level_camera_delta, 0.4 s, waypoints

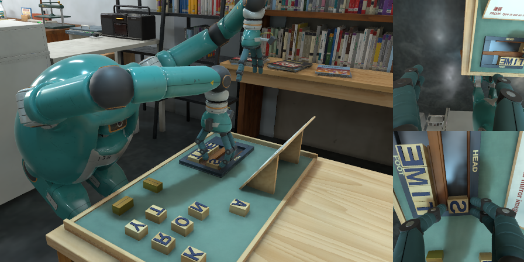R 60 456 877, 1 100 -1, 83 -1 -55, 44, tips 0 -32 146, 12 30 147, -12 30 147. L 185 269 1158, 0 100 0, -55 0 -83, 126, tips 0 75 145, 12 -74 147, -12 -74 147. Base. Camera 1242, 1 39 92, 100 -1 0

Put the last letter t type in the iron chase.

R491472486500500500513t500494500i500507500m500507500 L500500500 B500500500
